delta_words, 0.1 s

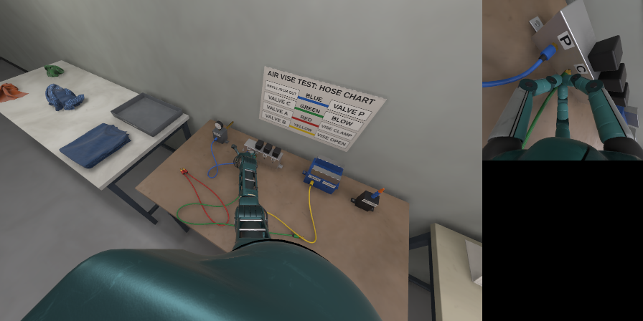R 68 763 596, 44 62 65, 89 -39 -23, 4, tips 0 -10 152, 7 4 152, -12 7 153. Base. Camera 817, 0 80 61, 100 0 0

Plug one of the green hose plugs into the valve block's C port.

R right 11 up 1 away 14 tipaway 1 tipright 1 close 4t500503499i497499499m506497498
